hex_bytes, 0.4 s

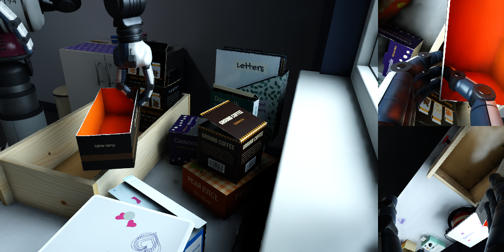R -419 123 603, 0 100 0, 92 0 39, 126, tips 0 -75 145, 23 74 147, 0 74 147, -23 74 147. L -131 272 693, 6 100 0, -99 6 -9, 0, tips 0 10 144, 23 -5 147, 0 -5 146, -23 -4 146. Camera 495, 0 46 89, 100 0 0

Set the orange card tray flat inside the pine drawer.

8007FF80080080080000080080080080080080080080080080080080061093B817844838B67FFF800800800800800800800800800800800800
